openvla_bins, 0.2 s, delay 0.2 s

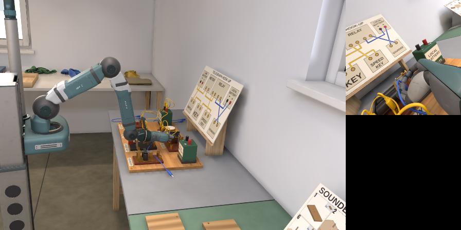R -11 116 1692, 52 4 85, 82 24 -51, 0, tips 18 37 106, 19 51 108, 7 45 63. Base. Camera 755, 7 -94 -33

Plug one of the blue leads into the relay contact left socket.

127 131 129 128 128 128 0 128 128 128 128 128 128 128 128 128 128 128 128
